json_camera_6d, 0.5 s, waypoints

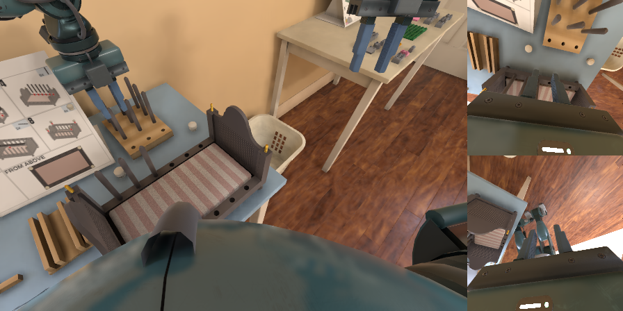R 240 -162 385, -1 79 61, 100 3 -2, 35. L -257 -101 463, 0 62 79, 72 -54 43, 26. Base. Head -12 52. Camera 503, 0 -61 -79
{"right": {"position": [0.240, -0.162, 0.385], "rotation": [0.040, -0.609, 0.792, 0.999, 0.034, -0.025], "gripper": 0.035}, "left": {"position": [-0.257, -0.101, 0.463], "rotation": [-0.691, -0.568, 0.447, 0.723, -0.544, 0.426], "gripper": 0.026}, "base": [0.000, 0.000, 0.000], "head": [-0.211, 0.909]}

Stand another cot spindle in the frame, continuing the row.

{"right": {"position": [0.240, -0.162, 0.385], "rotation": [0.041, -0.610, 0.792, 0.999, 0.035, -0.024], "gripper": 0.035}, "left": {"position": [-0.295, -0.128, 0.496], "rotation": [-0.993, -0.092, 0.069, 0.115, -0.784, 0.610], "gripper": 0.026}, "base": [0.000, 0.000, 0.000], "head": [-0.211, 0.908]}
